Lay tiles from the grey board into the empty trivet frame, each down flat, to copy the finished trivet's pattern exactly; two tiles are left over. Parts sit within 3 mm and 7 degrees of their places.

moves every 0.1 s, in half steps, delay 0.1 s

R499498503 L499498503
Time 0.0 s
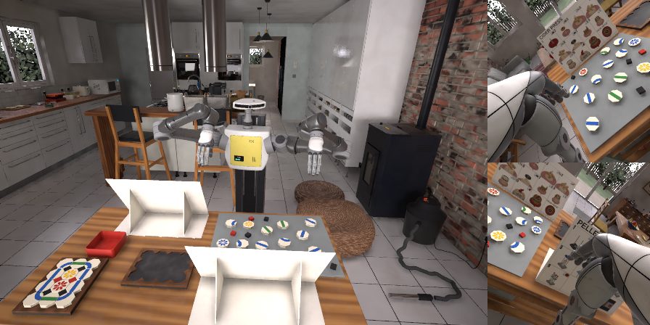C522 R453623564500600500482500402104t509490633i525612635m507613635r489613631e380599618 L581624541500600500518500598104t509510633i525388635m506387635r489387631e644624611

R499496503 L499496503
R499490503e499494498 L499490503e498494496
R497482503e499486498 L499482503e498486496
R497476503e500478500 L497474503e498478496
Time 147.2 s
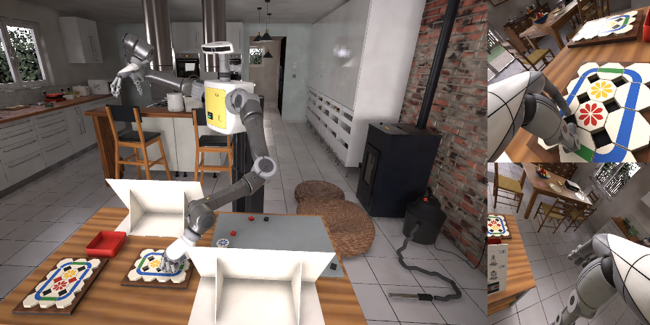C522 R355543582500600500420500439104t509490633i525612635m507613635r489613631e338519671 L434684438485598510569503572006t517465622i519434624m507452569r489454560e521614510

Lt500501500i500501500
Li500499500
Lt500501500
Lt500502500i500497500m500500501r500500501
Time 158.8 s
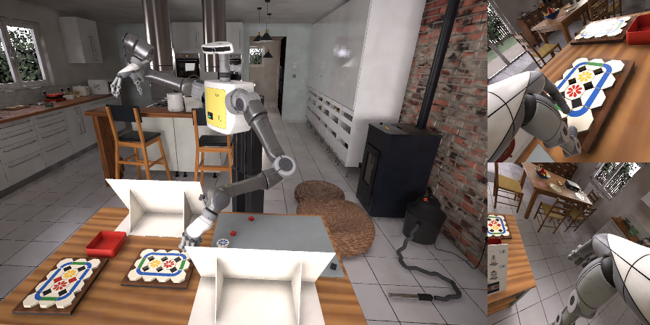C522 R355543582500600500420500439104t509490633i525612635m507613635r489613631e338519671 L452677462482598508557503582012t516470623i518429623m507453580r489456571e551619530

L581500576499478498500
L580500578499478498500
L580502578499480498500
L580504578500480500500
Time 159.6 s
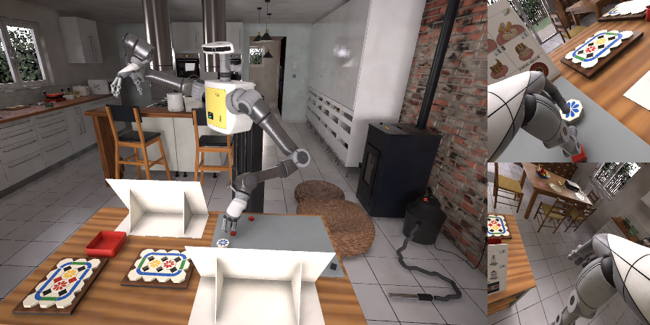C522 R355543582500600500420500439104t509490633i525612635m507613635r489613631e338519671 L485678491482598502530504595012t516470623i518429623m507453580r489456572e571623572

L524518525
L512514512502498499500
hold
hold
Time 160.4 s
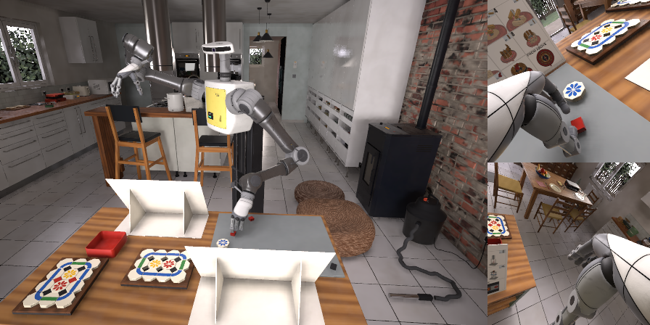C522 R355543582500600500420500439104t509490633i525612635m507613635r489613631e338519671 L488683496482598502526503596012t516470623i518429623m507453580r489456572e570625578

L499514503
L501506502
Le500500496
hold
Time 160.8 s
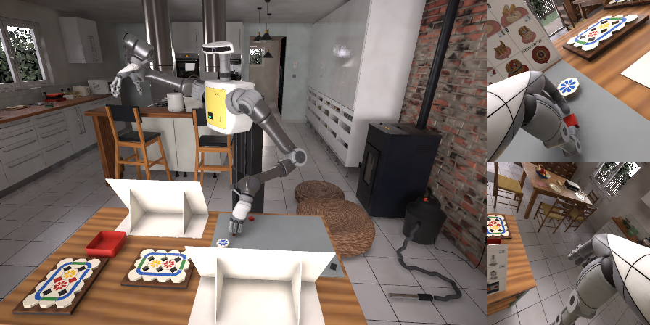C522 R355543582500600500420500439104t509490633i525612635m507613635r489613631e338519671 L487685496482598501526503596012t516470623i518429623m507453580r489456572e569625578

hold
L501500502t501497499i500501500
Lt501494499i500505500
L501500502t501495500
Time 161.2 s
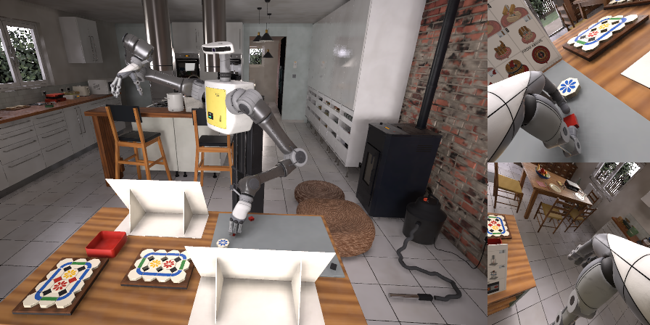C522 R355543582500600500420500439104t509490633i525612635m507613635r489613631e338519671 L487686496482598501526503596011t517468622i518430623m507453580r489456572e569625578

Lt501496500i501505500
Lt501496500i501505500
Lt500498499i500502499r500500499
Lt501494498i501506497m500500498r500500497
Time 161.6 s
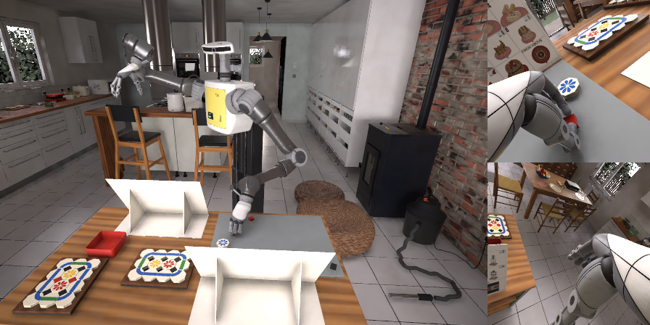C522 R355543582500600500420500439104t509490633i525612635m507613635r489613631e338519671 L487686496482598501526503596005t517465623i519434624m507453580r489456572e569625578

Lt501490496i502509495m500500496
Lt501490496r500500497
Lt501489496i501510495m500500497r500500497
Lt501489497m500500497r500500497
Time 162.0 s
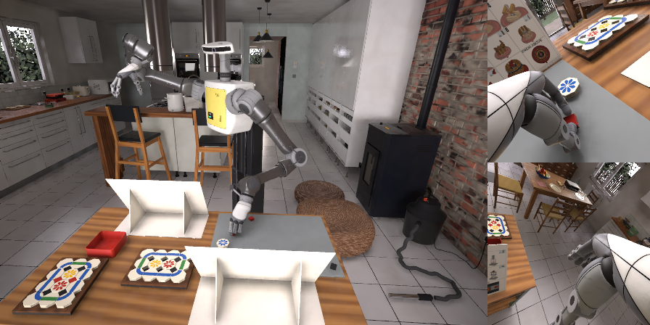C522 R355543582500600500420500439104t509490633i525612635m507613635r489613631e338519671 L487686496482598501526503596005t517465622i519434624m507453576r489456568e569625578

Lt501489497m500500497r500500497
Lt501489497m500500497r500499497
Lt501489496m500500497r500499497
L501496502
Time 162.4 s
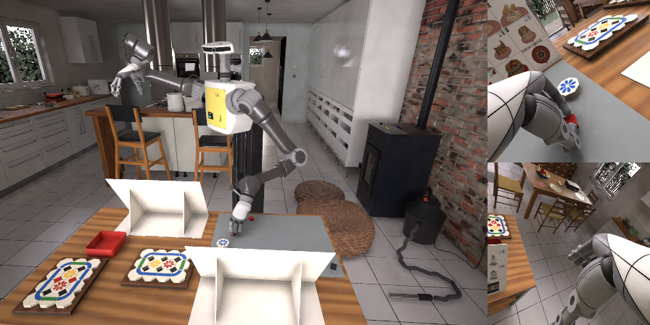C522 R355543582500600500420500439104t509490633i525612635m507613635r489613631e338519671 L487686496482598501526503596005t517465623i518434624m507453572r489456564e569625578

L500482500t501489496m500500497r500499497
L496464495
L479454477498504501500
L459456452501510502500t501489496m500499499r500499499
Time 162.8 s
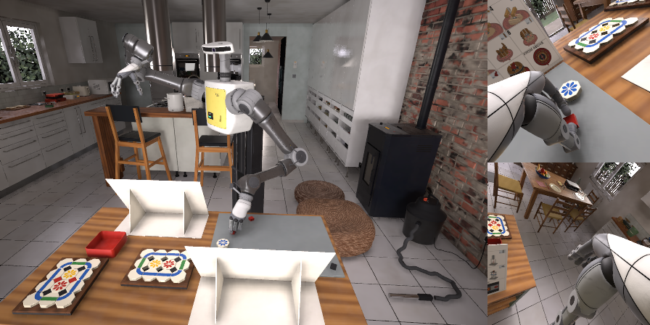C522 R355543582500600500420500439104t509490633i525612635m507613635r489613631e338519671 L487681495482598501527503596005t517465623i518434624m507453569r489455561e570624574

L442468432501516502500e481490391
L431482423501518502500e469492385
L426490421501518502500e456494390
L425494424502518504500e449494398
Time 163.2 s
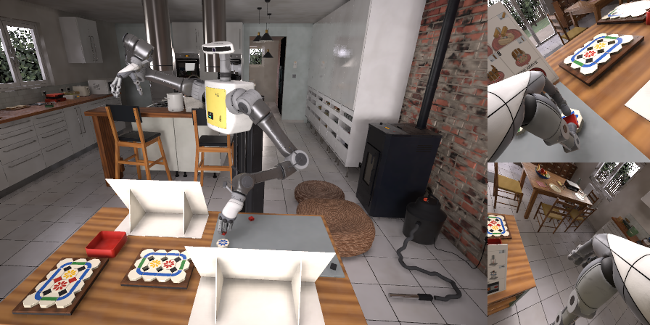C522 R355543582500600500420500439104t509490633i525612635m507613635r489613631e338519671 L473676480481598504537503593006t517465623i518434624m507452568r489454560e563623551

L424496426500518504500e442492403
L421496430499518503500
L420496432499518503500
L418496431499518503500
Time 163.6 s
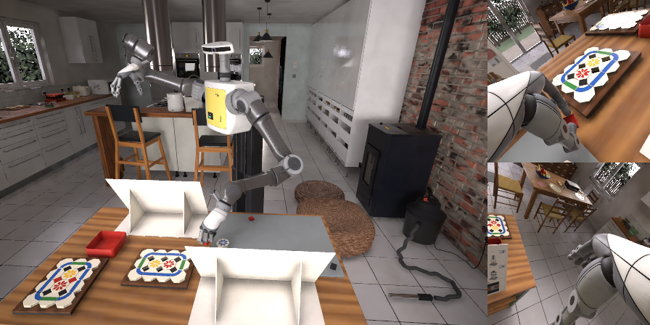C522 R355543582500600500420500439104t509490633i525612635m507613635r489613631e338519671 L456676464481598508550503587006t517465623i518434624m507452568r489454560e550621531

L417496434501518502500
L415496437502516504500
L414496439500516504500
L417500445499516503500
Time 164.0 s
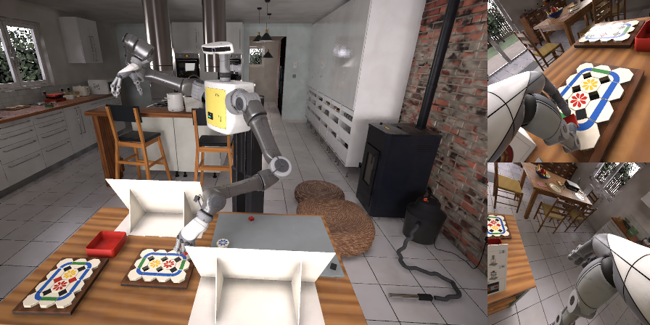C522 R355543582500600500420500439104t509490633i525612635m507613635r489613631e338519671 L438676450480597512560503580006t517465623i518434624m507452568r489454560e532616515

L427504453501514502500
L438508464501512502500
L457514477498508501500
L475516487498506501500
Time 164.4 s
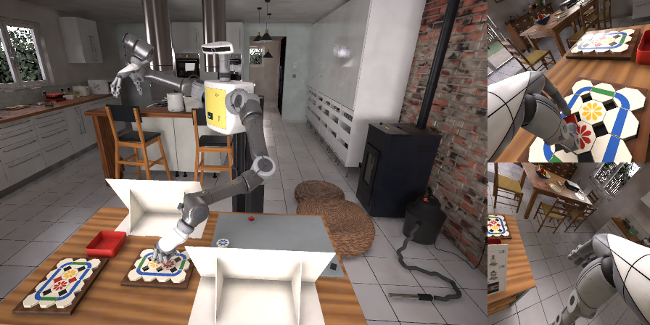C522 R355543582500600500420500439104t509490633i525612635m507613635r489613631e338519671 L423677440480597515568503573006t517465623i518434624m507452568r489454560e515613507

L489510496
hold
L500498504
hold
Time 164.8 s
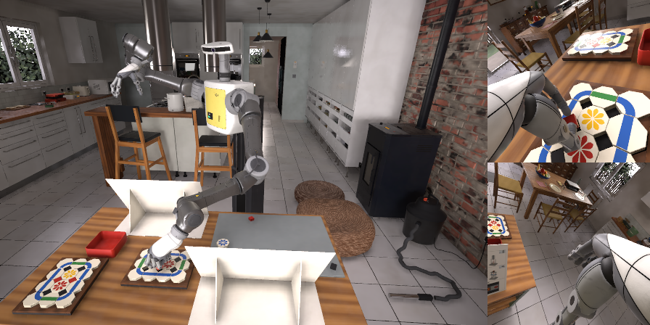C522 R355543582500600500420500439104t509490633i525612635m507613635r489613631e338519671 L421680438480597515570503572006t517465623i518434624m507452568r489454560e513613507

hold
hold
L500500504496500495500
L500502504493500490500
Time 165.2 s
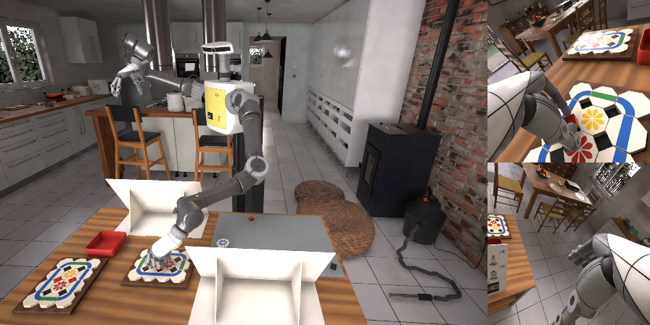C522 R355543582500600500420500439104t509490633i525612635m507613635r489613631e338519671 L421680438482597514570503572006t517465623i518434624m507452568r489454560e512613507

L500502504
L499502503
L502508504
L502512504
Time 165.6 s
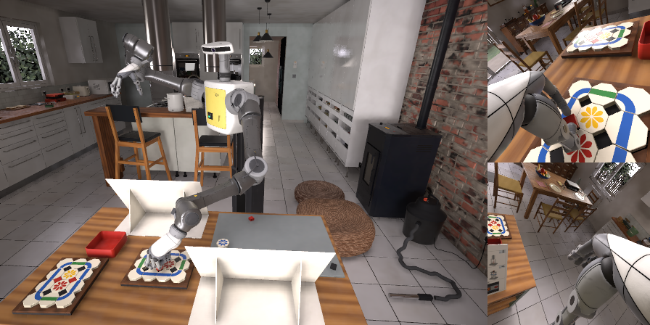C522 R355543582500600500420500439104t509490633i525612635m507613635r489613631e338519671 L421682438485598512570502572006t517465623i518434624m507452568r489454560e511614508

L502512504
L499508503
hold
hold
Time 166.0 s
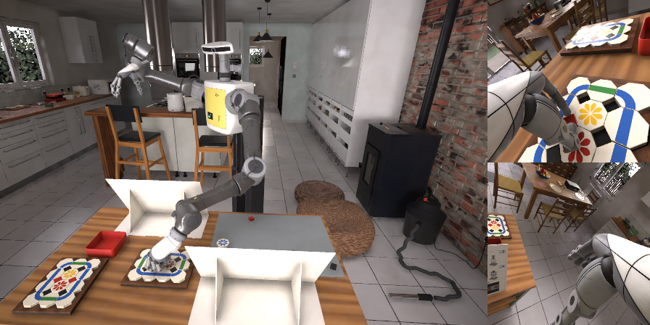C522 R355543582500600500420500439104t509490633i525612635m507613635r489613631e338519671 L421684438485598512570502572006t517465623i518434624m507452568r489454560e510614508

hold
Lt501494498i501505498
Lt500501500i500501500
Li500499500
Lt500501500
